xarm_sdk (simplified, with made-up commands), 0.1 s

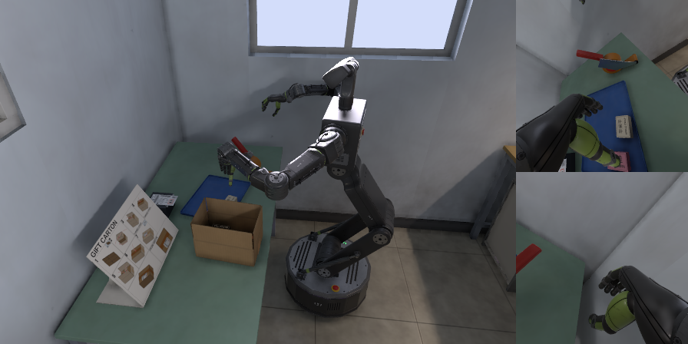R 477 -285 296, 37 1 -93, 93 0 37, 50, tips 15 14 125, 21 80 126, 4 79 125, -12 80 122, -27 81 110. L 485 281 200, 2 9 -100, -38 92 8, 90, tips 15 5 125, 21 -99 126, 4 -99 125, -13 -100 121, -28 -98 105. Base. Camera -111 1527 1177, 28 -77 -57, -94 -33 -1
right.set_servo_cartesian([477.4, -285.0, 296.3, 158.1, -0.5, 90.1])
right.set_gripper_position(442)
right.move_thumb(14.8, 14.4, 124.6)
right.move_index(20.7, 79.8, 125.6)
right.move_middle(3.6, 79.0, 125.2)
right.move_ring(-12.3, 79.7, 121.7)
right.move_little(-27.2, 81.4, 109.6)
left.set_servo_cartesian([485.5, 280.9, 200.2, 175.5, 3.1, -157.7])
left.set_gripper_position(793)
left.move_thumb(15.0, 5.3, 124.9)
left.move_index(21.1, -99.3, 125.7)
left.move_middle(3.7, -99.2, 125.2)
left.move_ring(-12.5, -99.6, 121.3)
left.move_little(-27.8, -98.4, 105.5)
base.move(0.0, 0.0, 0.0)

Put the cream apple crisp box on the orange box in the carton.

right.set_servo_cartesian([477.5, -285.1, 296.2, 158.1, -0.5, 90.2])
right.set_gripper_position(445)
right.move_thumb(14.9, 14.4, 124.6)
right.move_middle(3.8, 79.9, 125.3)
right.move_ring(-12.4, 79.5, 121.7)
left.set_servo_cartesian([491.8, 272.4, 189.6, 174.0, 2.5, -166.6])
left.set_gripper_position(789)
left.move_thumb(15.3, 4.5, 124.9)
left.move_middle(3.8, -98.9, 125.2)
left.move_ring(-12.5, -99.7, 121.3)
left.move_little(-28.2, -99.8, 105.2)
base.move(0.0, 0.1, 0.0)
